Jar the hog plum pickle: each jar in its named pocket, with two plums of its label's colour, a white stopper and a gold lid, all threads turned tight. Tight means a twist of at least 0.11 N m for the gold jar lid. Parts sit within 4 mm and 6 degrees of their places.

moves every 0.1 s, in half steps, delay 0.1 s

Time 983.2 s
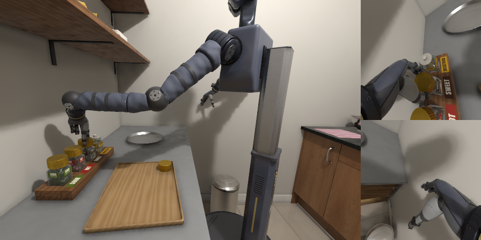C513 R560547595500600500423500564096t515488623i521606624m504606625r487607622l472604602e654467580 L392569426500600500545500411052t516489624i524422626m507423625r490457556l478458551e478518402

L500504498500502498500t501480498i499509499m500511498
L500504500500504498500t500493500i500503500m500504500
Lt500501500i500499500m500499500
L500504498498492500500t500502500i500498500m500498500
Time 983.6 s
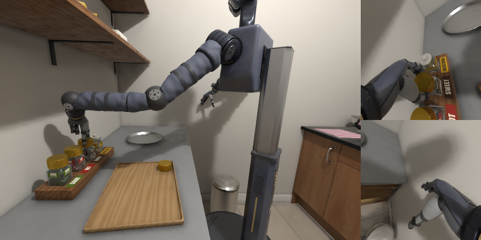C513 R561547595500600500423500564096t515488623i521606624m504606625r487607622l472604602e654467580 L392569426500600500543500410053t515490625i524422626m506422626r490457556l478458551e477517403

L500504498498466500500t500503500i500497500m500497500
L502502498500440500500t500504500i500496500m500496500
L502500498500416500500t500505500i500493500m500493500r500502504l500501504e562560499
L500498498500402500500t500501500l500501503
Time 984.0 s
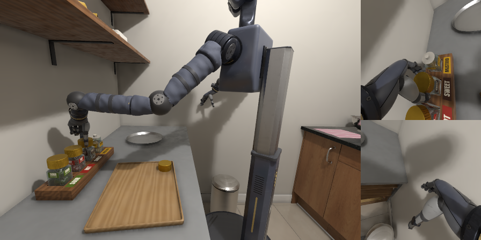C513 R560547595500600500423500564096t515488623i521606624m504606625r487607622l472604602e654467580 L392570426501600500569499428061t515494625i524418626m506418626r490457556l478458551e486526401

L500498500500396500500t500499500i500497500r500502507l501502506
L500498500500396502500r500500504l500501503e534542561
L500500500498396502500r500500502l500500503
L500500500498396500500r500500502l500500502
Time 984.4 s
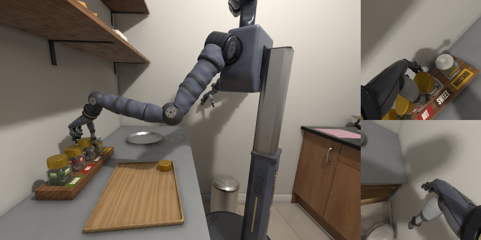C513 R560547595500600500423500564096t515488623i521606624m504606625r487607622l472604602e654467580 L392570425500600501600500495066t515494625i524413626m506413626r490459562l478460557e494535412

L498498502498394500500r500500502
L500498502498396500500
L500498502498408500500r500500502l501500501
L500498502498426500500
